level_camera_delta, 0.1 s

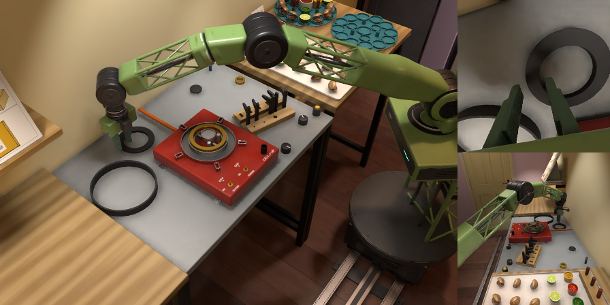R -338 1154 1134, 0 100 0, 62 0 79, 35. Base. Camera 1998, 0 72 69, 100 0 0

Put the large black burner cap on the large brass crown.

R500507500 B500500500
